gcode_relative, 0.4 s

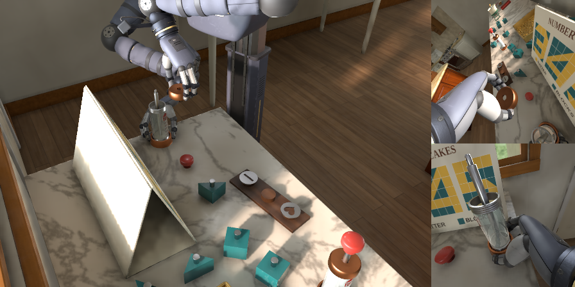R 478 94 18, 51 55 -67, 76 -64 5, 59, tips 15 10 124, 24 84 125, 6 84 125, -10 43 56, -22 42 51. L 482 197 233, 0 0 -100, -14 -99 0, 53, tips 16 -13 124, 23 -82 125, 7 -81 126, -10 -42 58, -22 -41 53. Base. Camera 1091 816 787, -59 -48 -65, -63 77 0

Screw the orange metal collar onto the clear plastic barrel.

T1 G91 G1 X0.0 Y0.0 Z0.0 A0.0 B0.0 C0.0 S44.4
T2 G91 G1 X-2.7 Y-78.4 Z26.6 A-0.2 B-0.1 C3.7 S38.5
